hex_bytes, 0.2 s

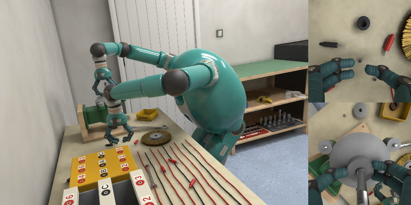R -282 282 1133, 1 100 0, 98 -1 -21, 38, tips 0 -28 130, 12 28 131, -12 27 131. L -203 450 911, 0 100 0, 100 0 -7, 18, tips 0 18 129, 12 -16 130, -12 -17 130. Base. Camera 1282, -3 29 96, 99 12 0

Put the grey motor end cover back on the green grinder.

8008007F4800800800D0180076784D80089484080087482B7CF80F8668018007C7DB8800800800800800800800800800800800800
